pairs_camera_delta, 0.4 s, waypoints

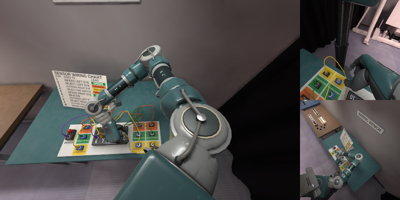R -124 192 534, 42 46 78, 19 80 -57, 16, tips 14 25 124, 15 68 126, 7 43 74, -10 40 66, -22 39 59. Base. Head -53 55. Camera 751, 0 -57 -82

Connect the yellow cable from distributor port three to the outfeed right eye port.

position x=+44 y=-102 z=+11 rotation rx=-5.0 ry=-7.2 rz=+20.2 grip=+8 thumb thumb_x=+1 thumb_y=-6 thumb_z=+0 index index_x=+0 index_y=+6 index_z=+0 middle middle_x=+0 middle_y=+0 middle_z=+0 little little_x=+0 little_y=+0 little_z=+0 | base forward=+0 left=+0 turn_left=+0.0 | head pan=+0.0 tilt=-0.1
